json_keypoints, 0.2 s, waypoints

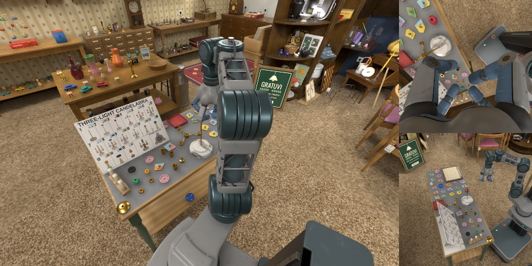R 233 -401 371, 0 0 -100, 0 100 0, 39, tips 0 -36 158, 21 0 124, 0 21 124, -32 0 141. Base. Head -59 42. Camera -17 92 799, 38 -63 -68, -85 -52 0
{"arm": {"points": [233.3, -400.7, 490.5, 233.4, -430.0, 370.5, 233.3, -371.3, 370.5], "thumb": [0.0, -36.5, 157.6], "index": [20.6, 0.0, 124.4], "middle": [0.0, 21.2, 124.3], "ring": [-31.8, 0.0, 140.9]}, "base": [0.0, 0.0, 0.000], "head": [-1.025, 0.742]}

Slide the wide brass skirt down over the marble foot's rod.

{"arm": {"points": [233.3, -400.7, 490.5, 233.3, -438.9, 370.5, 233.3, -362.4, 370.5], "thumb": [0.0, -56.1, 158.1], "index": [20.0, 0.0, 125.1], "middle": [0.0, 21.3, 124.6], "ring": [-36.3, 0.0, 144.9]}}
